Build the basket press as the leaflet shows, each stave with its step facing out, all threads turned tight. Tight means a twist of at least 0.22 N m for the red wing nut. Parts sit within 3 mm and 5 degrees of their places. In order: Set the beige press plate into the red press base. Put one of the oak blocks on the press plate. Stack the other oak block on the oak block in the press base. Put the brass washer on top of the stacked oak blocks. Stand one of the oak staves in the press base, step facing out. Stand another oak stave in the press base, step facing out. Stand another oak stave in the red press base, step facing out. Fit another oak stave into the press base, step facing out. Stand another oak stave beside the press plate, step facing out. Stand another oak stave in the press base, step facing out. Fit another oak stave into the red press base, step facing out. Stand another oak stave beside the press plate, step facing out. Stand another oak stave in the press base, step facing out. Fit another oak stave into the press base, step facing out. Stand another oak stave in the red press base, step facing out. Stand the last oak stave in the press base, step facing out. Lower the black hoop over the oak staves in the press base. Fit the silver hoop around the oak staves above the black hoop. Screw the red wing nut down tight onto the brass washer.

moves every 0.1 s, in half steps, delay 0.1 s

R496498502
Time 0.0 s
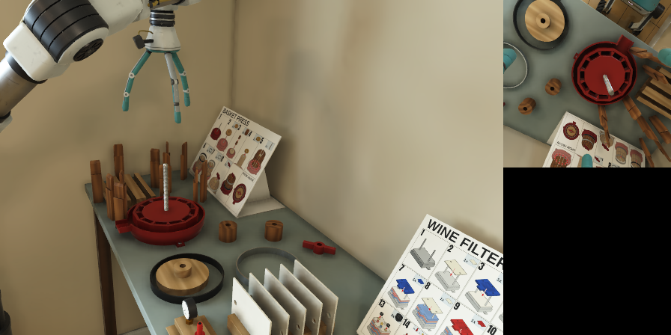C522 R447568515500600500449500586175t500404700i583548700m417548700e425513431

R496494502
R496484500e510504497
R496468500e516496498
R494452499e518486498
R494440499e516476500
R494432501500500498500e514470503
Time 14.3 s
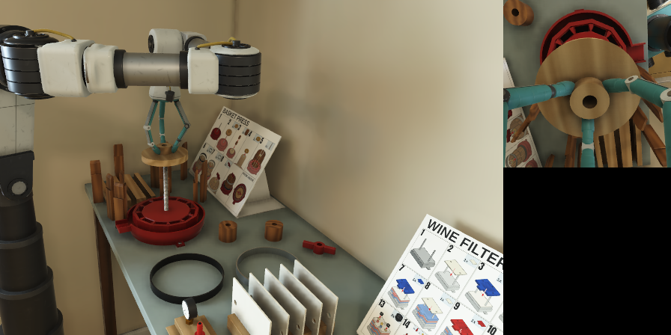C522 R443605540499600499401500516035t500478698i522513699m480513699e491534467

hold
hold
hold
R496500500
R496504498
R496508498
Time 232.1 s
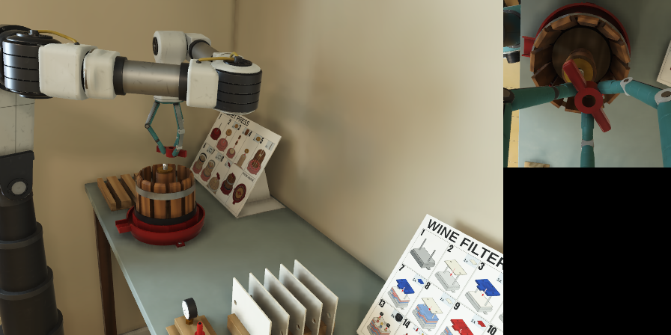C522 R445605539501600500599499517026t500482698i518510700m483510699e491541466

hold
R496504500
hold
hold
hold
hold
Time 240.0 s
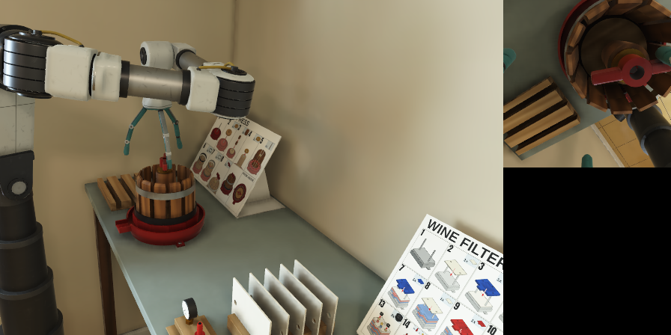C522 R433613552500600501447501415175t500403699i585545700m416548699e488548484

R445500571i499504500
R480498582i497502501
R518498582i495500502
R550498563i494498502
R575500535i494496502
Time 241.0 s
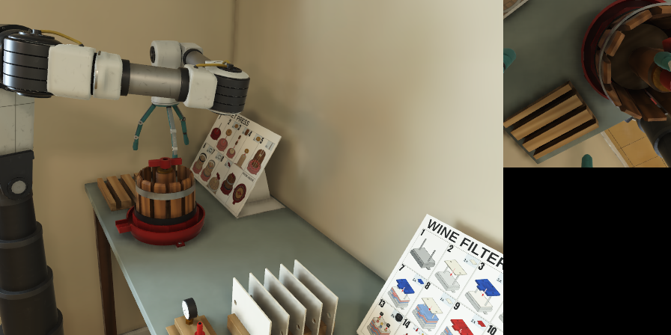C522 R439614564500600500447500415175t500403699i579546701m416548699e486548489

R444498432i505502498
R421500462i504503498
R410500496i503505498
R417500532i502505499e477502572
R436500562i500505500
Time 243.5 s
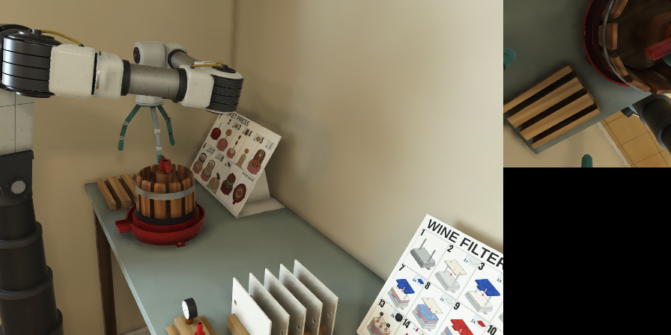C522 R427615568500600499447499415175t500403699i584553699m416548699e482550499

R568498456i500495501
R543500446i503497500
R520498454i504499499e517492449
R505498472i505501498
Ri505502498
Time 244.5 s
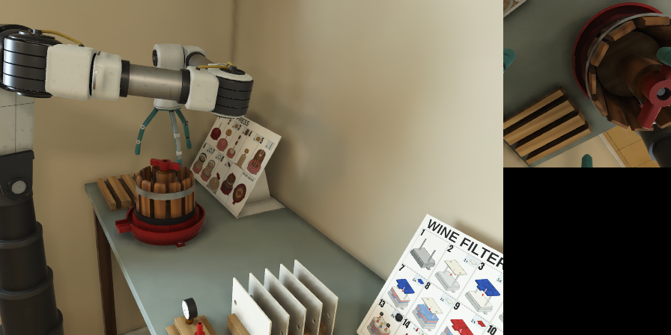C522 R441615560500600500447500415175t500403699i584546699m416548699e487548485

R496498496
R495498489
R495498485
R494498483i501502500
R494498483i501502500
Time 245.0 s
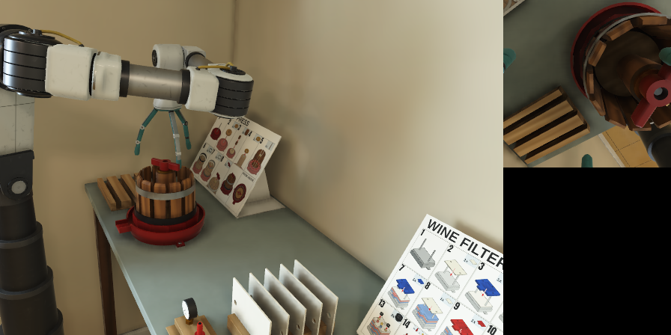C522 R441615559500600500447500415175t500403699i584548699m416548699e488548484

R493498485
R491498485i500502499
R489498485
R489498485
R487498485
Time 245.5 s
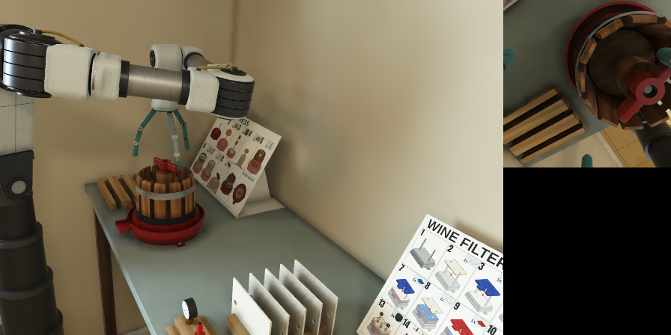C522 R440615556500600500448500415175t500403699i583546700m416548699e488548482

R487498485i502506498
R485498485i502507498
R485498485i502509498
R483498484i502511498
R483500486
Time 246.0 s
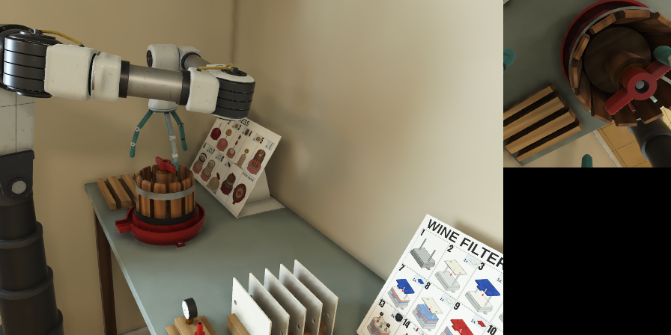C522 R438615554500600500448500414175t500403699i583542700m416548699e488548481

R481500486i502514497
R481500486i502515496
R496498498500500500500i502516496
Ri502518496
Ri502519496
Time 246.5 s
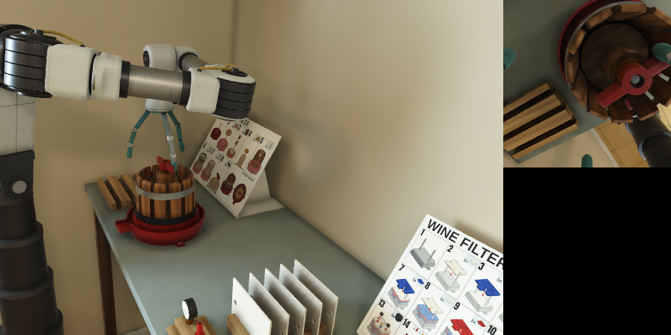C522 R437615553500600500450500414175t500403699i584540700m416548699e488549481

Ri502519496
hold
Ri502518495
R494496495
R498480500i503518495
R501454506
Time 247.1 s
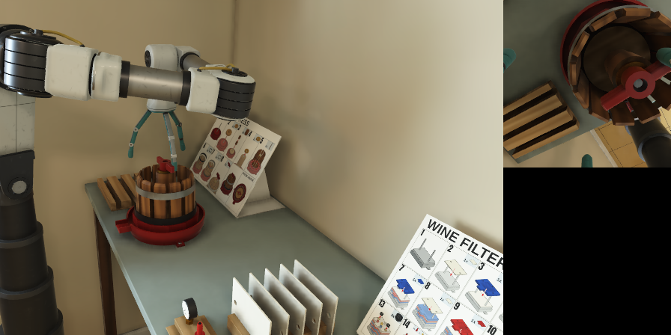C522 R438615554500600501451501413175t500403699i583546700m416548699e488549481

R494426501
R476406494
R454404482i500500499
R437414470i498488503
R429428463i498487504e494448524
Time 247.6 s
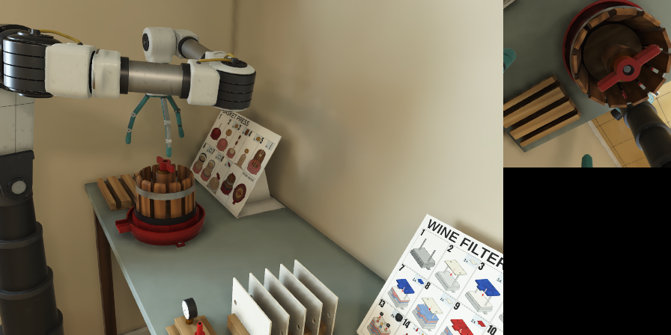C522 R435602553500600501449501414175t500403699i586562696m416548699e488543483

R427440463498500500500i499491503e496440520
R445458471i499496501
R465476483
hold
hold
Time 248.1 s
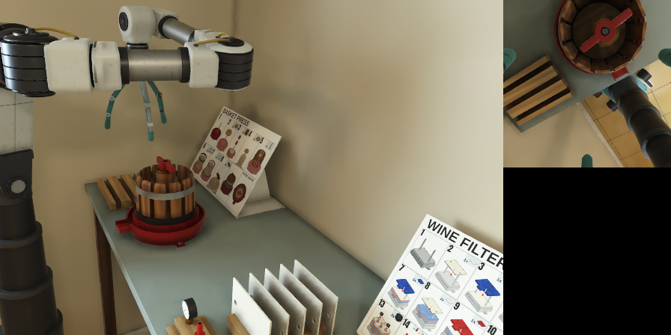C522 R423591546501600500449501414175t500403699i583548700m416548699e487533488

hold
hold
hold
hold
hold
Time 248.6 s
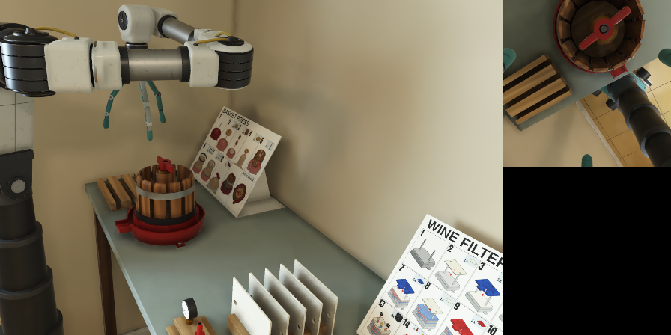C522 R423590546500600500449500414175t500403699i583548699m416548699e487533488

hold
hold
hold
hold
hold
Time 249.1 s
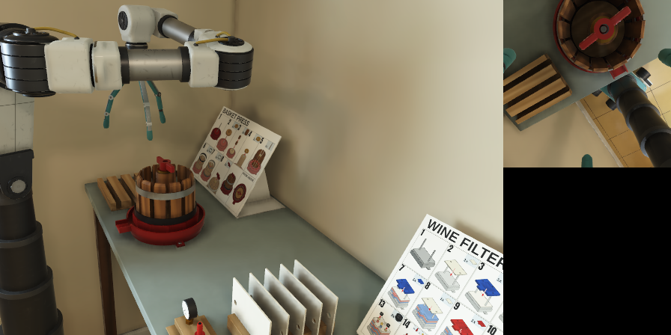C522 R423590546500600500449500414175t500403699i583548699m416548699e487533488

done
